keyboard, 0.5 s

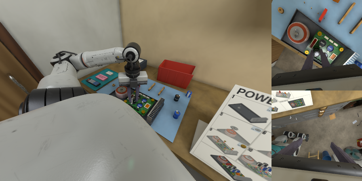R 396 223 -325, 0 100 0, 54 0 -84, 128. L -14 381 350, 0 100 1, 99 0 12, 27. Base. Head 58 42. Camera 440, 0 67 74, 100 0 0

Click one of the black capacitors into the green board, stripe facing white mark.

L> z11
